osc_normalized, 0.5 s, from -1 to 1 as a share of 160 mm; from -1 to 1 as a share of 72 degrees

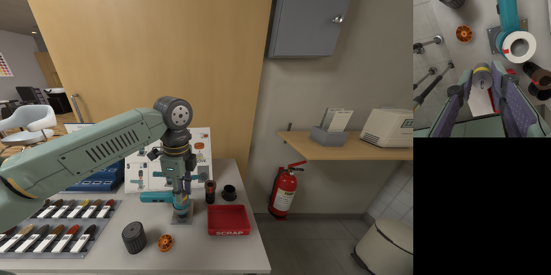R 559 15 992, 0 0 -100, 92 -38 0, 26. Camera 247 -14 1316, 90 -13 -42, -15 -99 0

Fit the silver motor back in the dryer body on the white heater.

[0.388, 0.067, 0.020, 0.001, 0.001, 0.011, 0.65]
